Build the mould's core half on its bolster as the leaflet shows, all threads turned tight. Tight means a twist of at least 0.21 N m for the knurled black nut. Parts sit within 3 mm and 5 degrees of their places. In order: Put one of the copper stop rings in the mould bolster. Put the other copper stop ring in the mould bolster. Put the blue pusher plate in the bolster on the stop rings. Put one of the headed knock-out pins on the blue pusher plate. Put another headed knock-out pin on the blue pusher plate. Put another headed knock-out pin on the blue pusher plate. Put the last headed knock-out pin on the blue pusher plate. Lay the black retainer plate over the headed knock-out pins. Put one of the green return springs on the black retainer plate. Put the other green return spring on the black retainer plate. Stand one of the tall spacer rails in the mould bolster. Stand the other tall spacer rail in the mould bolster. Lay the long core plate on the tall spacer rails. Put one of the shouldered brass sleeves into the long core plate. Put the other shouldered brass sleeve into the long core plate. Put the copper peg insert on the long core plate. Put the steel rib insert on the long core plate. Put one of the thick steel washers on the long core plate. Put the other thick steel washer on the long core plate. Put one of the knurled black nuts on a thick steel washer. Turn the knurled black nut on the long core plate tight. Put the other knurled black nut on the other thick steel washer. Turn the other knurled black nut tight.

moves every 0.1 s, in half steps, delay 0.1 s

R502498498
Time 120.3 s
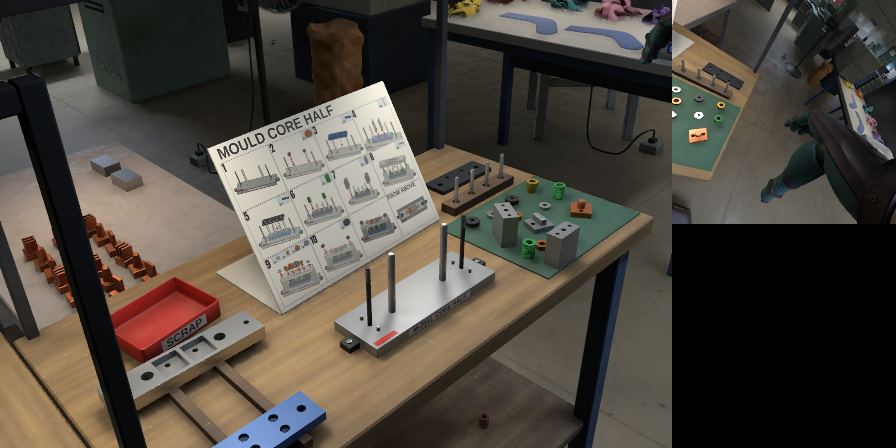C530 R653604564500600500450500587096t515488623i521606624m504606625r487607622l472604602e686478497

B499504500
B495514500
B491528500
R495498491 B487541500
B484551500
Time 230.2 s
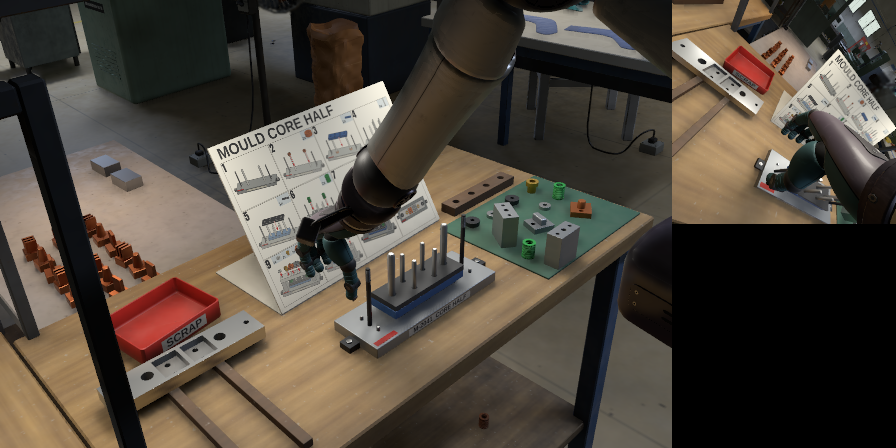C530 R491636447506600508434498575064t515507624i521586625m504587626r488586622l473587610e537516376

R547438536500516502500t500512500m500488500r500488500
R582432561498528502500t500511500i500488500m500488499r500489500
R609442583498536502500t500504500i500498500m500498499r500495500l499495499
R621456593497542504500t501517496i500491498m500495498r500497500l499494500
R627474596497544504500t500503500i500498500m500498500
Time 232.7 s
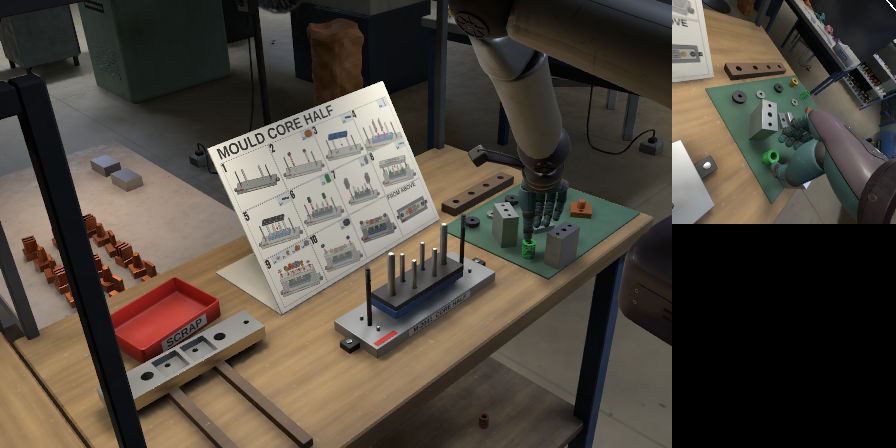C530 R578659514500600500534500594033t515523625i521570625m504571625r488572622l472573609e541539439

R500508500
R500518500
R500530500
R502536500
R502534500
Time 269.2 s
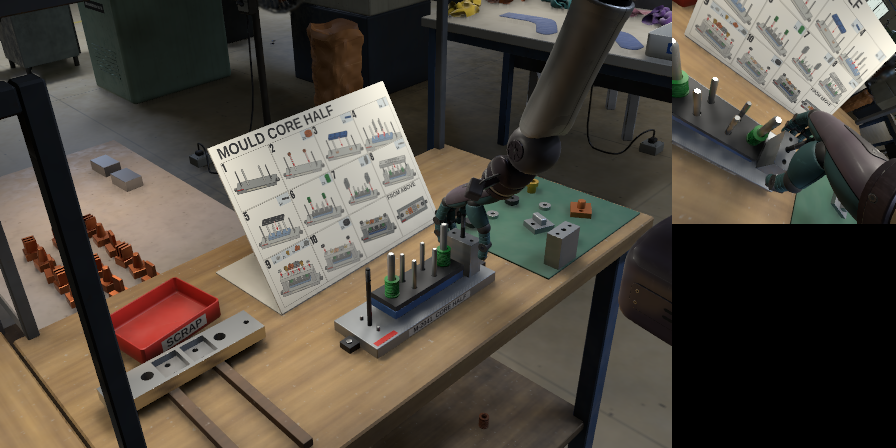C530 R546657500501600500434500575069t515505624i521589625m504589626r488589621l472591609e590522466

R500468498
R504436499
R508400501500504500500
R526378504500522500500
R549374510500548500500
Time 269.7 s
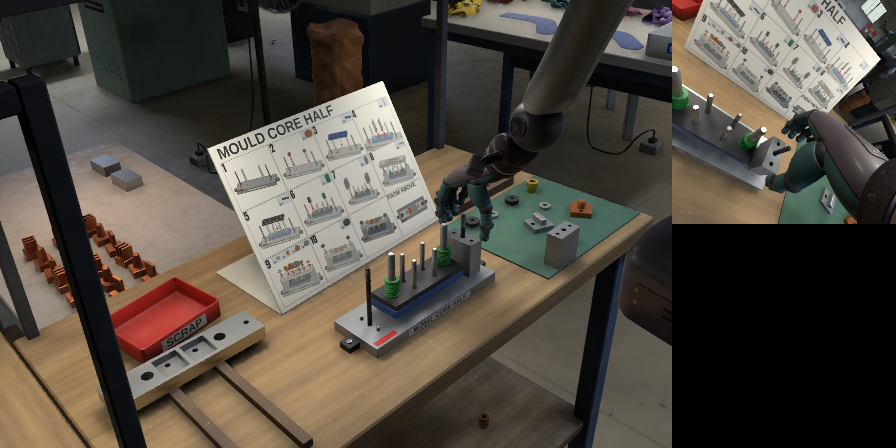C530 R547642500501600500437500577069t515505624i521589625m504589626r488589621l472591609e592509458

R579398514500576500500
R600436519500598500500
R610472521500610500500
R612496523500610500500
R610512523500608498500
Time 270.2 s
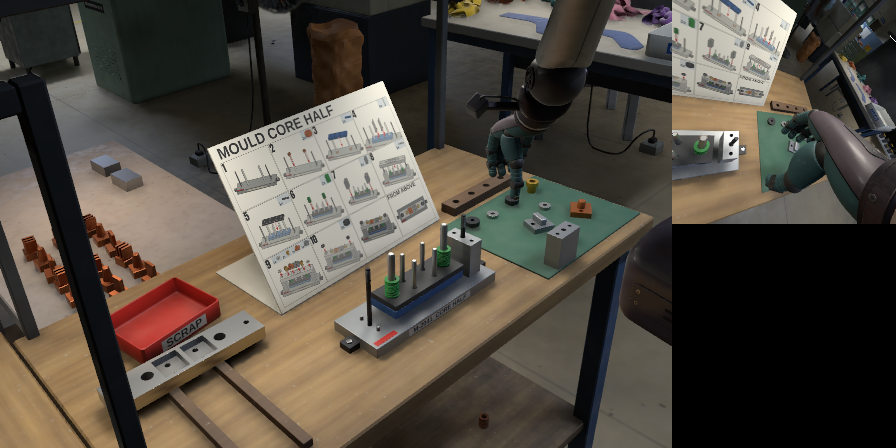C530 R568629503500600499501501600069t515505624i521589625m504589626r488589621l472591609e572498437

R608526525502606498500
R601538526504602499500e305680436
R587564524504590499500e353700469
R576588520503574496500
R553590510503546496500
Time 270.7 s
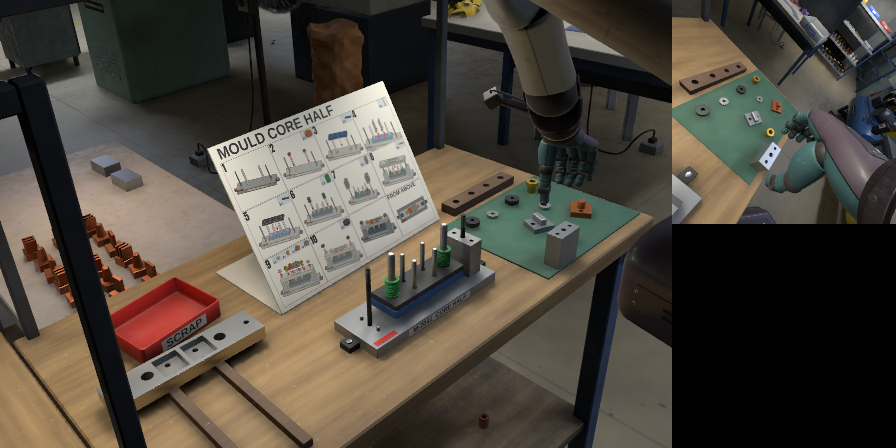C530 R588640508499600499568501573069t515505624i521589625m504589626r488589621l472591609e537532428

R528572504502522498500
R510540500
R504518499
hold
hold
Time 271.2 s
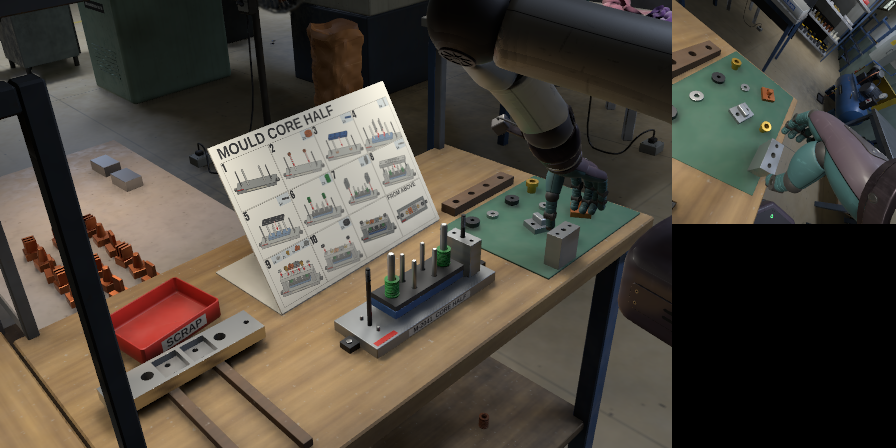C530 R592650509500600500575500567069t515505624i521589625m504589626r488589621l472591609e534543431

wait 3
R504500501
hold
hold
R504498499
hold
hold
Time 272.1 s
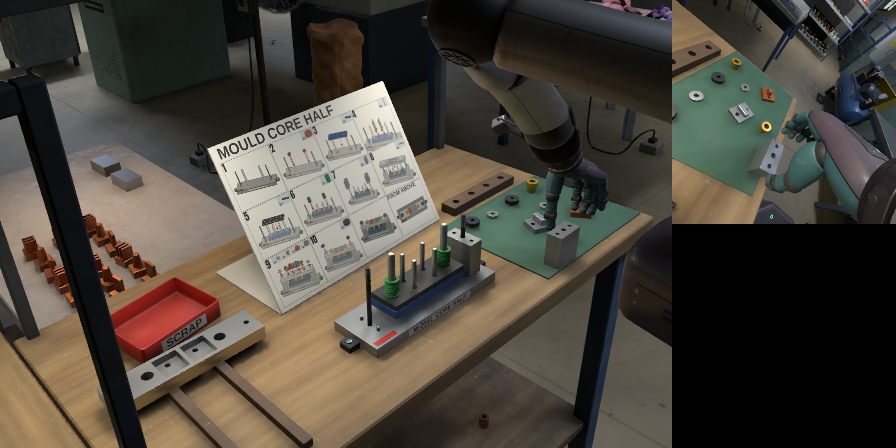C530 R592650509500600500575500567069t515505624i521589625m504589626r488589621l472591609e534543431

R502512500
R502526500
R502542500
R502550498
R502546498
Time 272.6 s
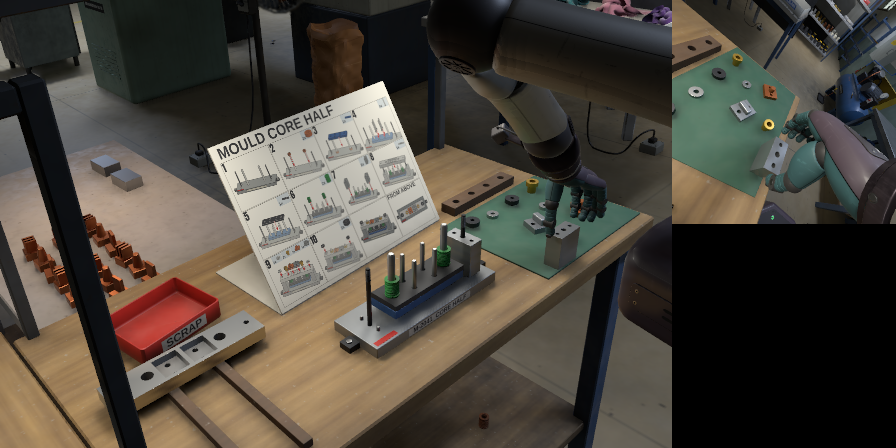C530 R592656509500600500575500567069t515505624i521589625m504589626r488589621l472591609e535548433

R504536499
hold
R502508498
hold
hold
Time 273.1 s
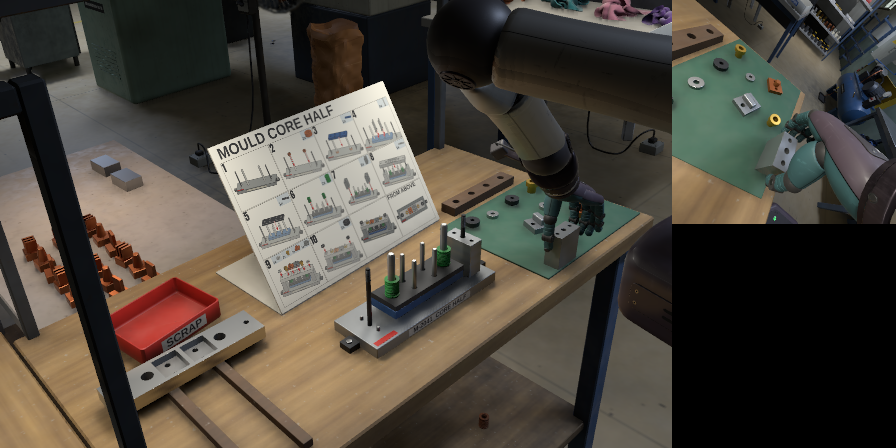C530 R592661509500600500575500567069t515505624i521589625m504589626r488589621l472591609e535551434

hold
Rt500505500i500494500m500495499r500495500l500494501
hold
Rt500505500i500494500m500495500r500495500l500494500
Rt500505500i500495500m500495500r500495500l500496500
Rt500505500i500495500m500495500r500495500l500496500
Ri500499500m500495500r500495500l500496500
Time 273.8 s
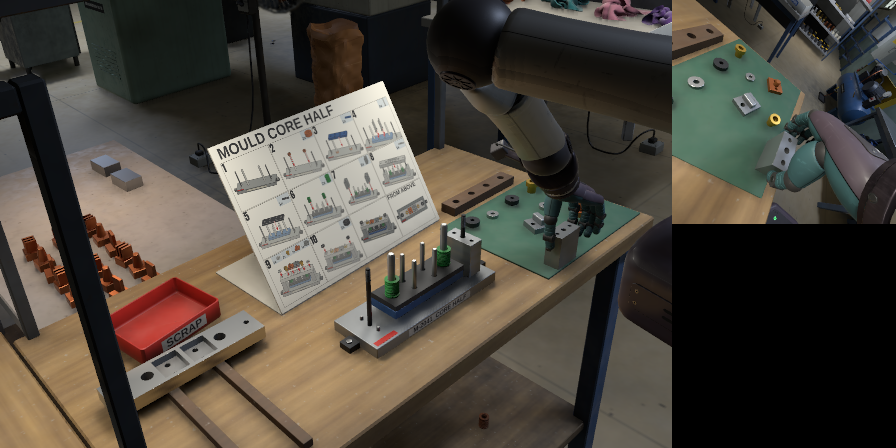C530 R592661509500600500575500567057t515511624i521582625m504582625r488582621l473583609e535551434

Rt500507500i500496500m500499500r500495500
Rt501525496i500487499m500494499l500498500
Rt503541489i500478496m500490497
Rt504545486i499476495m500487497
R504498501t504545485i499473494m500485497r499498500l500497500
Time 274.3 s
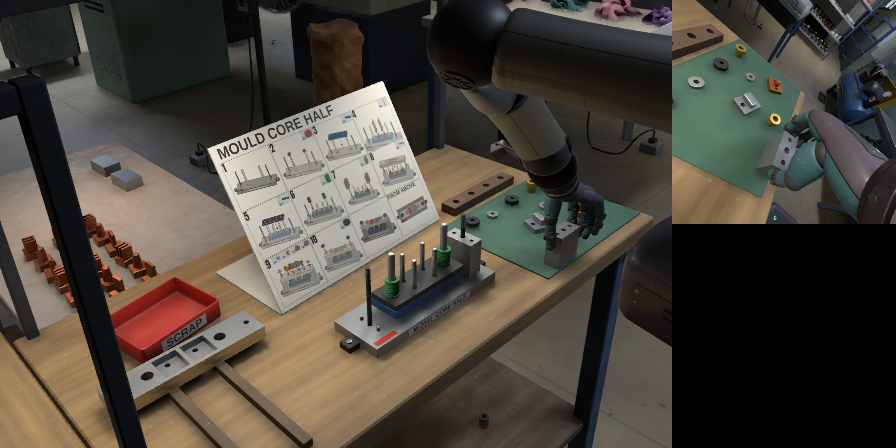C530 R592661509500600500575500567052t515514624i521581625m504581625r488576621l473579609e535551434

R504494501
R504486501r500498500
R504476501
R498450498500498500500
R491414495500494500500
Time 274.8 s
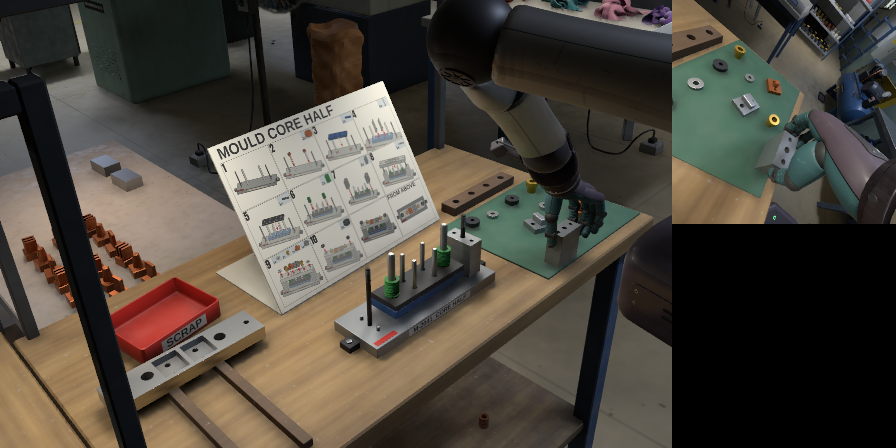C530 R592658509500600500575500567052t515515624i521581625m504582626r488574621l473576609e535548433

R474378484500486500500
R453364475500476500500
R429370461500464500500e509378412
R411388450500452500500e517384403
R396406442500444500500e529388405
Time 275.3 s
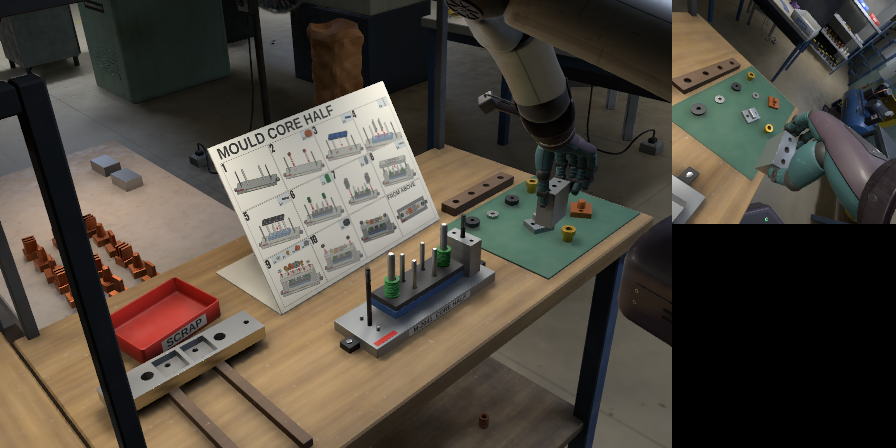C530 R580632503500600500559500581052t515515624i521581625m504582626r488574621l473576609e536524418

R384424436500438500500
R377440433500436500500
R373454430500434500500
R370464427500432502500
R368472427500432502500
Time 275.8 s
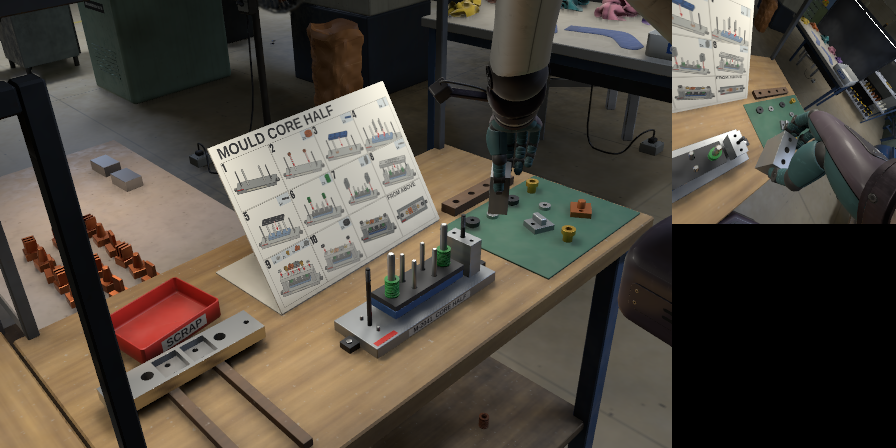C530 R552620488501600500514500599052t515515624i521581625m504582626r488574621l473576609e545503401

R368480427500430502500
R366486427500430502500
R366488427500430502500
R365492429500430502500
R373504432500434500500
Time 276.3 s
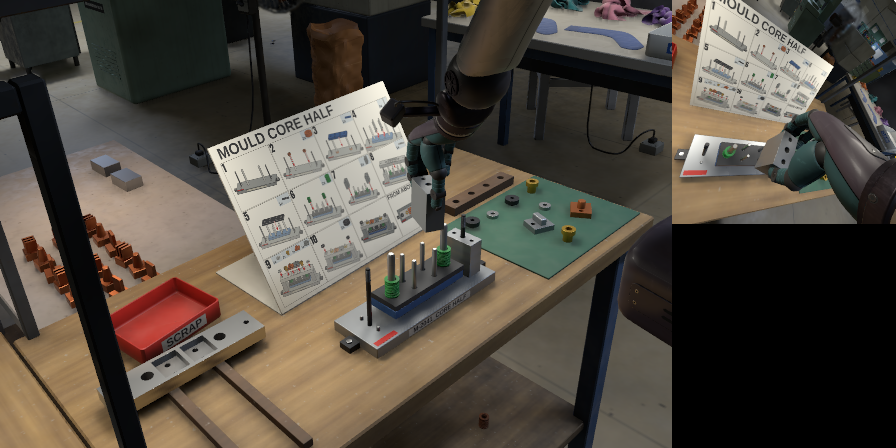C530 R522618473501600500461500592052t515515624i521581625m504582626r488574621l473576609e555494402

R384526436500440502500
R413542450500454502500
R450548470498472502500
R481538489
hold
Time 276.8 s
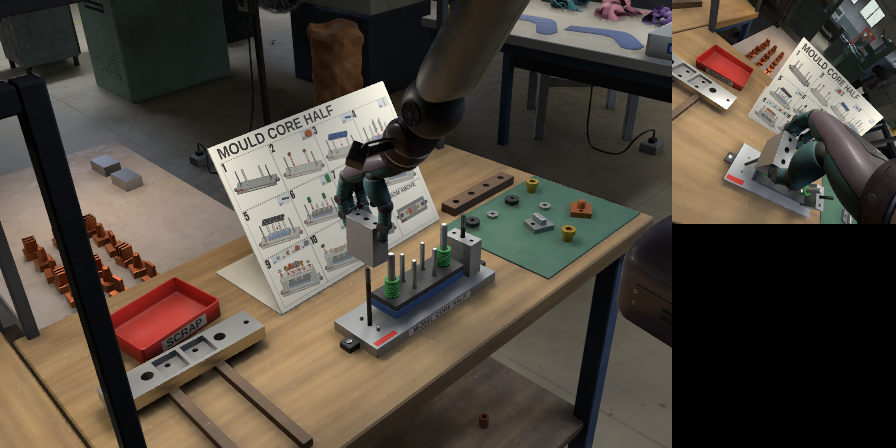C530 R504627463501600500434500575052t516515624i521581625m504582626r488574621l473576609e554498412

hold
hold
hold
R504496501
R504498499502500500500m500484496
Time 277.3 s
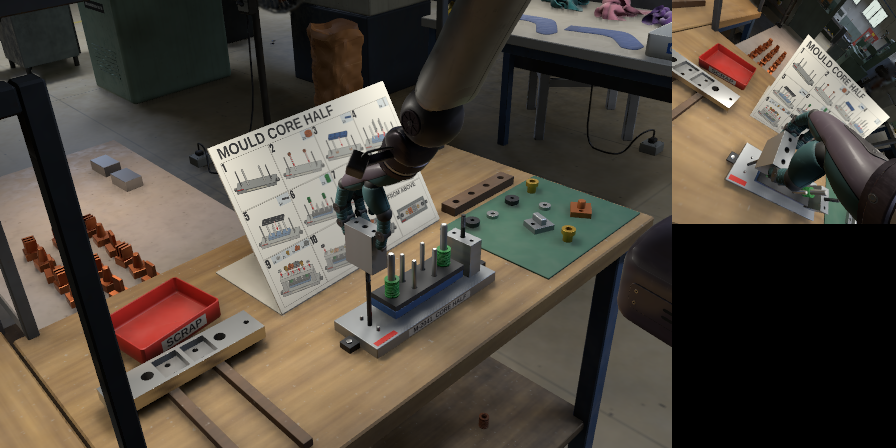C530 R504628463500600500434500575052t515515624i521581625m504582626r488574621l473576609e553499413

R506502499
R506504499502498500500
R504506499
R504508501
R502508498
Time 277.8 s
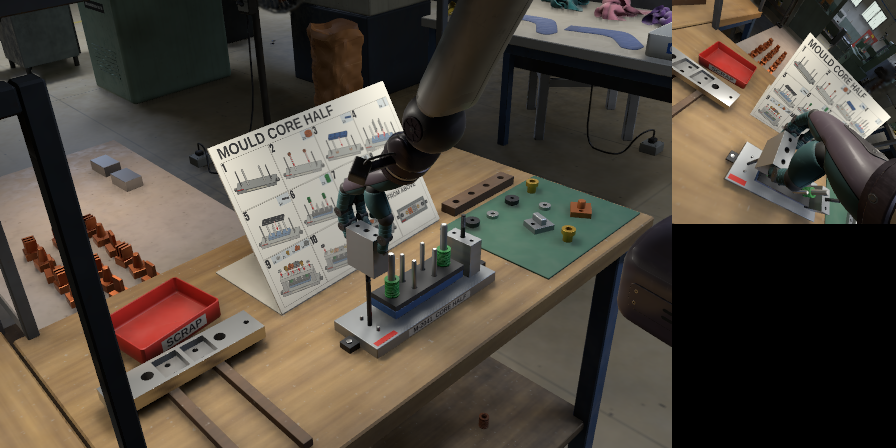C530 R504630463501600501434500575052t515515624i521581625m504582626r488574621l473576609e552500415

R502508498
R502504498
hold
hold
hold
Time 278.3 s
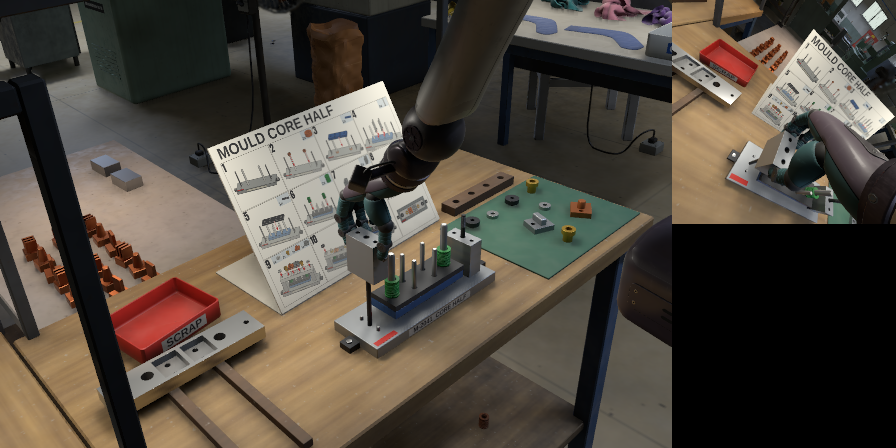C530 R504632463501600501434500575052t515515624i521581625m504582626r488574621l473576609e551501416

R502512500
R502532500
R504554501
R504564501
R502572498
R502572498
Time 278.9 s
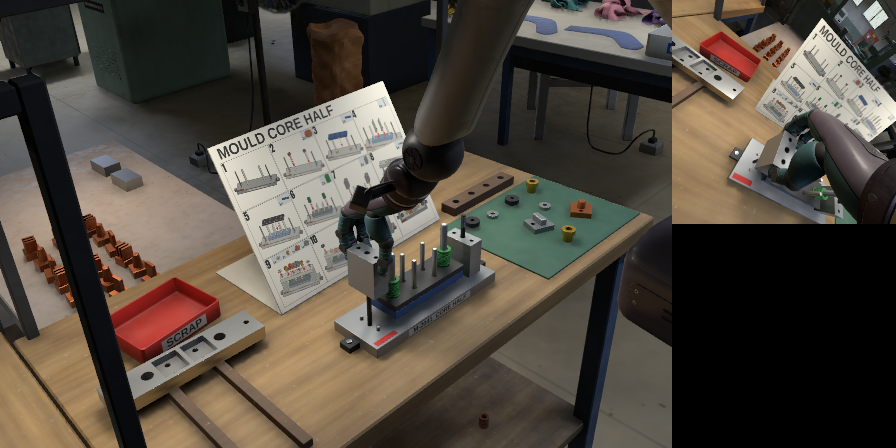C530 R504642463501600501434500575052t516515624i521581625m504582626r488574621l473576609e546510422

R502562498
R504548501
R502534498
R502524500
Rt503543485i500472494
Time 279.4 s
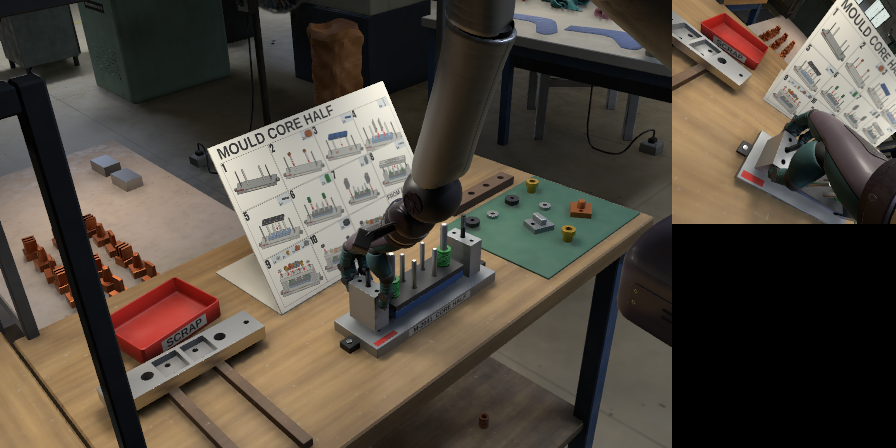C530 R504656463501600501434500575052t516515624i521581625m504582626r488574621l473576609e541520426

hold
R504496501
hold
hold
R502494500
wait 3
R502498500t501528494i499483498m501490498
R502500500t500505500i500497500m500498500
R504500501t500498500i500502500m500502500r500502500l500502500
Rt500497500i500504500m500504500r500504500l500504500
